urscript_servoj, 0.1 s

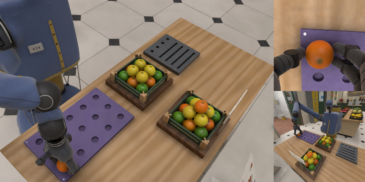R joints 136 38 -129 112 -70 28 -30, 707 -255 30, 1 -1 -100, -99 -12 -1, 50, tips 0 -38 177, 15 35 178, -15 35 178. Torso joints 390. Base. Camera 1122 -370 945, -43 47 -77, 67 74 8
servoj([2.3701, 0.6625, -2.2575, 1.9598, -1.2197, 0.4916, -0.5256])
rq_move(171)
set_thumb([0.000, -0.038, 0.177])
set_index([0.015, 0.035, 0.178])
set_middle([-0.015, 0.035, 0.178])
set_torso([0.390])
set_base([0.000, 0.000, 0.0000])

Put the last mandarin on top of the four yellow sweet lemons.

servoj([2.3785, 0.6463, -2.2362, 1.9588, -1.2304, 0.5161, -0.5086])
rq_move(199)
set_thumb([0.000, -0.027, 0.175])
set_index([0.015, 0.029, 0.177])
set_middle([-0.015, 0.028, 0.177])
set_base([0.000, 0.000, 0.0002])
